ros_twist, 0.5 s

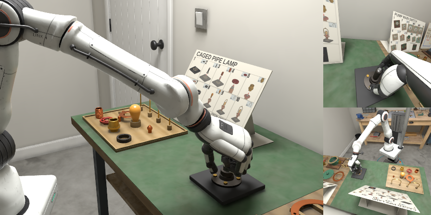R 699 -4 56, 5 30 -95, 98 -17 0, 29, tips 21 31 177, 22 101 178, 9 62 105, -14 57 94, -31 56 84. Camera 477 -853 554, 5 94 -35, 100 -6 -1

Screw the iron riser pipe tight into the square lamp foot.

twist: {linear: {x: 0.002, y: 0.003, z: -0.003}, angular: {x: 0.00, y: 0.00, z: 0.00}}
gripper: {position: 0.025}
thumb: {thumb_x: 0.002, thumb_y: 0.010, thumb_z: 0.000}
index: {index_x: 0.002, index_y: -0.006, index_z: 0.000}
middle: {middle_x: 0.000, middle_y: 0.000, middle_z: 0.000}
ring: {ring_x: 0.000, ring_y: 0.000, ring_z: 0.000}
little: {little_x: 0.000, little_y: 0.000, little_z: 0.000}
